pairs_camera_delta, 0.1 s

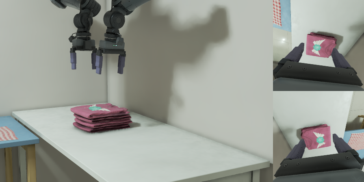R -110 -83 1747, -10 98 20, -83 3 -56, 92. L -237 -110 1934, 2 100 3, 83 -3 56, 92. Base. Camera 437, 0 -99 -15

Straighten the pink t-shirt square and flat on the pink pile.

done
